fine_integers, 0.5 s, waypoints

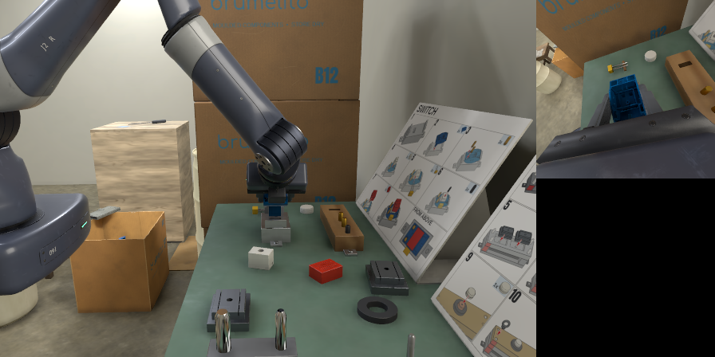R 542 172 87, 1 80 -60, 100 -3 -2, 49. Base. Camera 495 -627 329, 4 97 -25, 100 -4 -1
54163,17248,8708,-16953,-16391,-8258,4873,0,0,0

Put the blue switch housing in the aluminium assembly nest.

54115,17322,7544,-16955,-16387,-8257,3913,5,12,0
